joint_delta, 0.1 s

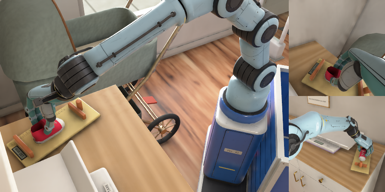R joints -48 19 20 69 -40 55 98, 859 524 62, 12 23 -97, 89 -45 0, 31, tips 18 30 148, 25 78 149, 5 79 149, -15 77 145, -33 75 130. Camera 421 997 761, 19 -68 -71, -96 -27 0

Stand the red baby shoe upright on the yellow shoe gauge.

R500500495496504506493501t500499500i500501500m500501500r500502500l500502500
